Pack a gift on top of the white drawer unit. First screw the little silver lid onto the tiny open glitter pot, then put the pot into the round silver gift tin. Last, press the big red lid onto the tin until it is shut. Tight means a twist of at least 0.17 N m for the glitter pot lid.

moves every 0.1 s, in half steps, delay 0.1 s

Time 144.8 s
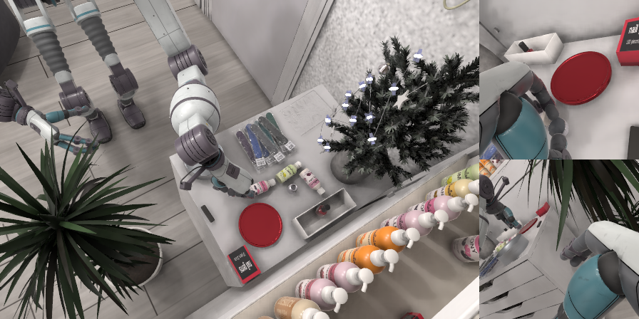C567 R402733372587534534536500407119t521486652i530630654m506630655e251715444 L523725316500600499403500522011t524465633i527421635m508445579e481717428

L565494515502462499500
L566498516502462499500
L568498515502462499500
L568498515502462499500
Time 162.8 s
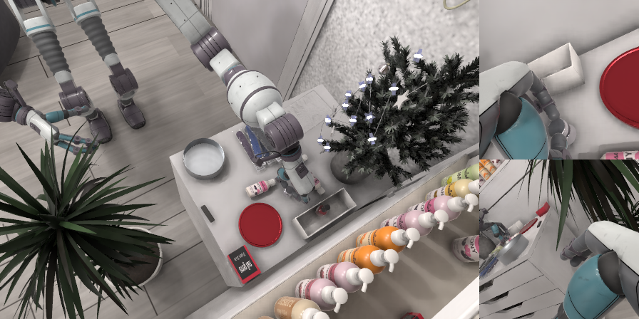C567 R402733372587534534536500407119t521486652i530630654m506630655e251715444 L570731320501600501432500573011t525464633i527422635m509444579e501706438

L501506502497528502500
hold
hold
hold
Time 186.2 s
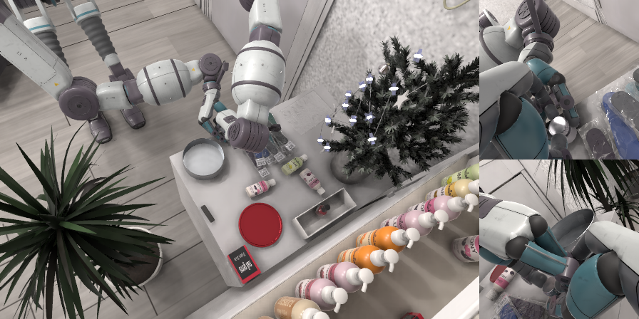C567 R519733370567538436430503428008t522538653i524577654m509556579e396721391 L519732368500600499554499416012t525465633i526420635m509444579e535649447

L503500498500412500500t500502500
L504498499498418501500t501504500i500498500
L503500500500438503500t500498500i500502499m500501514
L503500500500466503500t500490498i501509497m500501511
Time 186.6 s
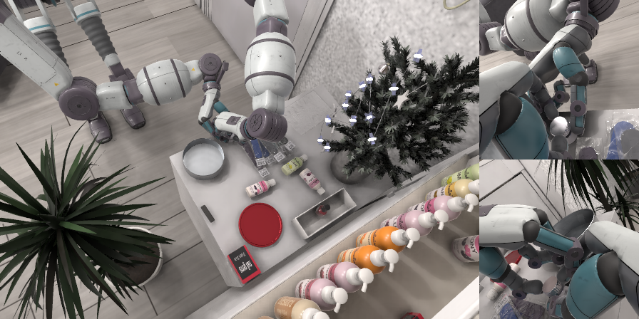C567 R519733370567538436431503428008t522538653i524577654m509556579e396722391 L519732367501600500590499456016t525468632i526419635m509444579e537651456

Lt501483495i503515494m500500505
R500502500 Lt502483493i503515493m500500496
L499502498t502483493i503515493
Lm500500496
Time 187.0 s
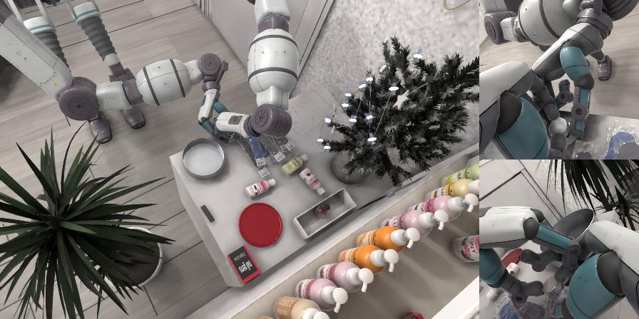C567 R519733370568537436431503428008t522538653i524577654m509556579e396722391 L519732367500600500594500465010t525464632i527422634m509446586e537651460

Lm500500496
Lm500500496
hold
Lm500499497
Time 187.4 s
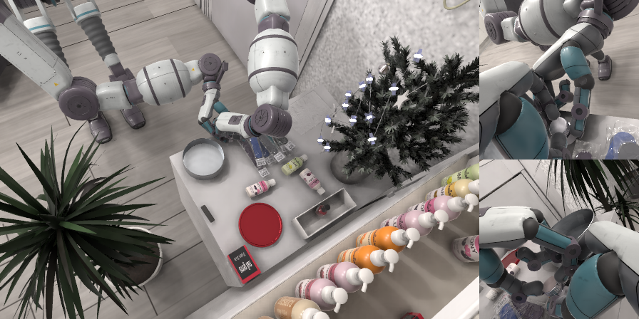C567 R519733370567537436430503428008t522538653i524577654m509556579e396722391 L519731367500600500594500465009t525463633i527421635m509446582e537651460

L500502500500506500500
L500502500500514500500
L499504498500522500500
L497504500500530500500
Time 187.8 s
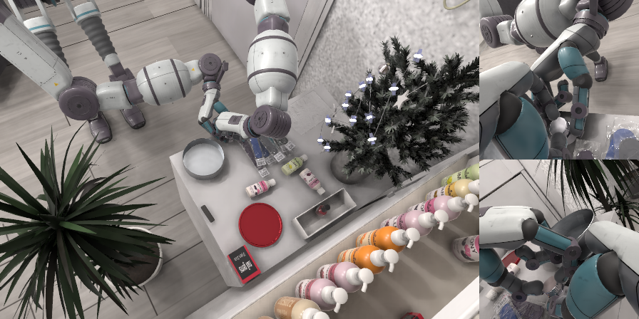C567 R519733370567537436430503428008t522538653i524577654m509556579e396722391 L519731367500600500591500459010t525463633i527421635m509445579e537652459

L498504501500532500500
L500504500500534500500
L500504500502534499500
L500504500502534499500
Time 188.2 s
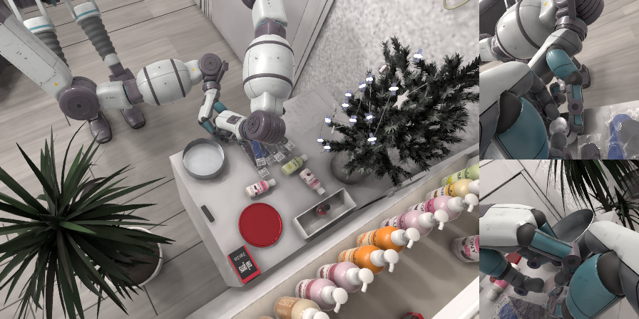C567 R519733370567537436430503428008t522538653i524577654m509556579e396722391 L519732367500600499581500442010t525463633i527421635m509445579e536652454

L500504500502532499500
L500504500500532500500e497492480
L500504500500534500500
L500504500502534499500
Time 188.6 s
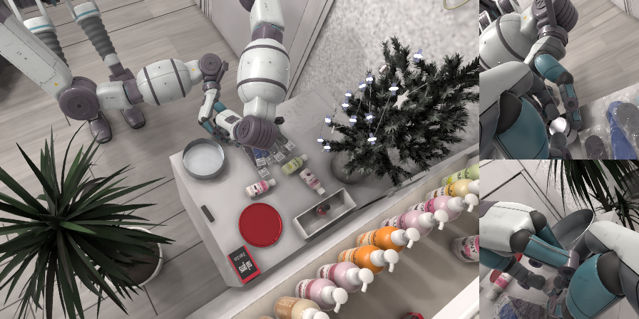C567 R519733370567537436430503428008t522538653i524577654m509556579e396722391 L519732368500600499566500425010t525463633i527421635m509445579e535651450

L500504500502534499500
L500504500500532500500
L500504500500526500500
L500504500502520499500
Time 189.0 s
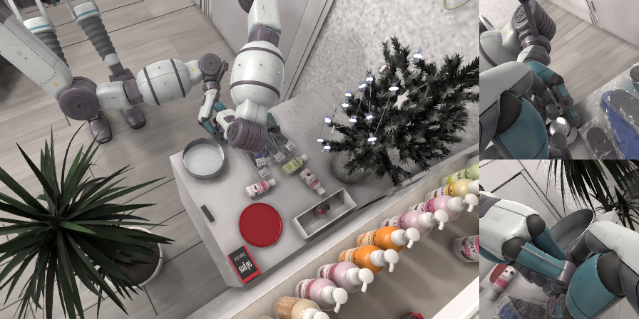C567 R519733370567537436430503428008t522538653i524577654m509556579e396722391 L519732368499600499544500410010t525463633i527421635m509445579e534651447

hold
L500504497500504500500
hold
hold
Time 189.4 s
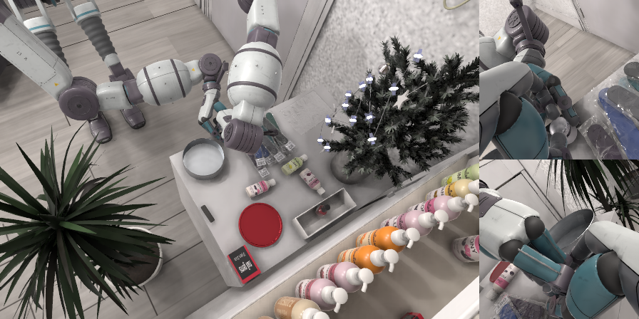C567 R519733370567537436430503428008t522538653i524577654m509556579e396722391 L519732368500600500538500407009t525463632i527421635m509445579e534650446

L500500500
hold
L502502499
hold
L500500500
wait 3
Lt503485494
Lt501493497i500508497
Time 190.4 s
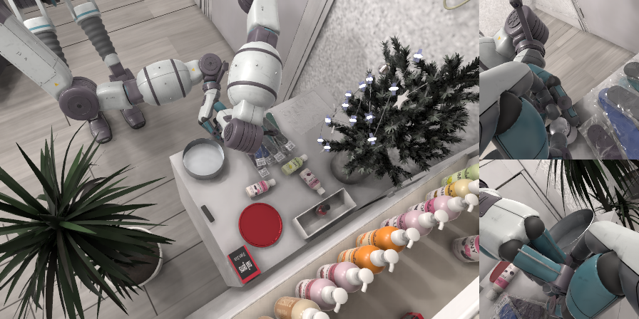C567 R519733370567538436430503428008t522538653i524577654m509556579e396722391 L519732368500600500538500407009t525463633i527421635m509445579e534650447

Lt499500500i500501500
Lt499501500i500499500
Lt500501500
Lt500501500i500499500
Lt500502500i500499500
Lt500504501i500497500
Lt500503500
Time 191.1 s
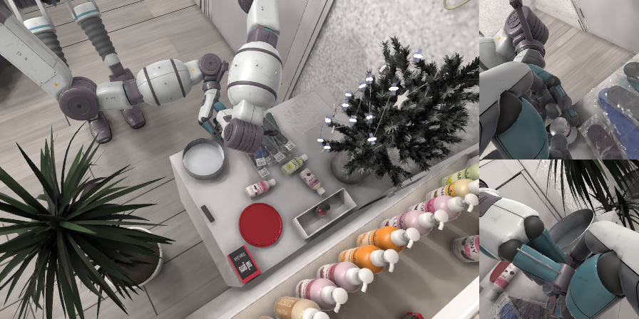C567 R519733370567538436430503428008t522538653i524577654m509556579e396722391 L519731368500600500538500407013t525465633i527419635m509445579e534650447

Lt500501500
Li500498499
L500502500500490500500
L502504499500476500500
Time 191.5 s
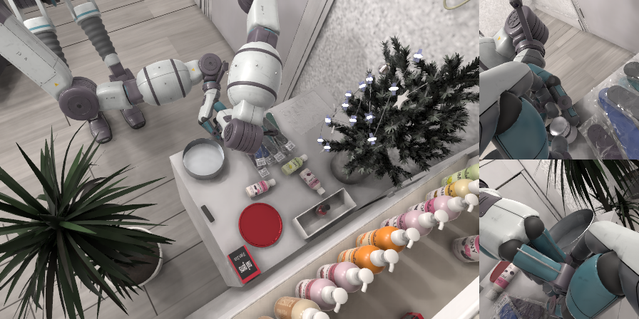C567 R519733370567537436430503428008t522538653i524577654m509556579e396722391 L518732368500600500538500407017t525468633i527417635m509445579e534650446

L503504498500456500500i500500501
L503504498500438500500m500500501e506510526
L502502499500428500500i499501501m500501506
L503500498498424501500e511504550
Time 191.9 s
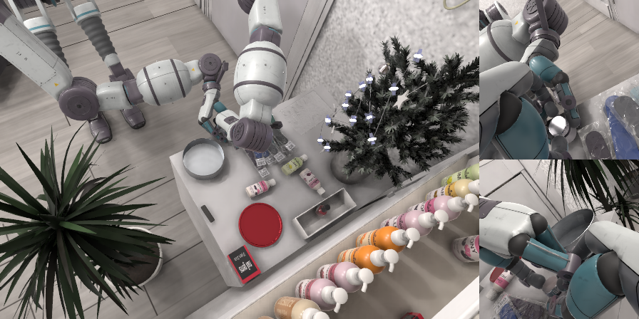C567 R519733370567538436430503428008t522538653i524577654m509556579e396722391 L519732368500600500563500422017t525467633i527416635m509445579e535652449

L502502499498432501500
L503502500498448501500i499500500m500500505
L500502500498468501500t500496500i500504500m500500508
Lt500495500i500505500
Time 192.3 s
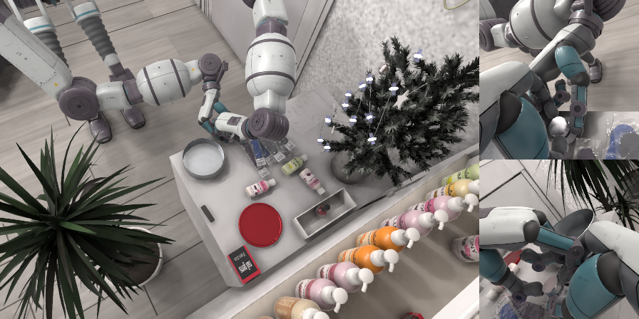C567 R519733370567537436431503428008t522538653i524577654m509556579e396722391 L519732367501600501591500459016t525467633i526416635m509446586e536653458

Li500505500
Lt500502500i500501500
Lt500495498i501506497m500500499
Lt501488495i502512494m500500496
Lt502482493i503516492
